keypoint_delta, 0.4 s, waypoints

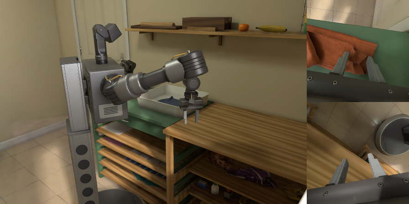R 174 562 1260, 0 100 0, -99 0 -12, 48. L -270 676 2353, -25 95 18, 73 7 68, 44. Base. Camera 704, -1 34 94, 100 4 0

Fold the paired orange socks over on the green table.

R500500500 L500511502500500500500500500 B500500500
